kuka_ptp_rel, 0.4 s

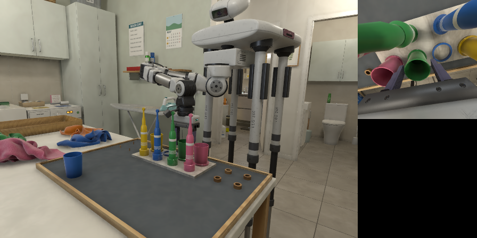R joints 55 101 -95 142 -87 78 -103, 529 76 86, -1 -1 -100, 14 -99 0, 67. Torso joints 686. Base. Camera 1090 669 333, -65 -74 -17, -75 66 2

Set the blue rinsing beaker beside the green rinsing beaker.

PTP_REL {A1 1.70, A2 3.00, A3 8.66, A4 -0.43, A5 8.63, A6 3.01, A7 -1.80}
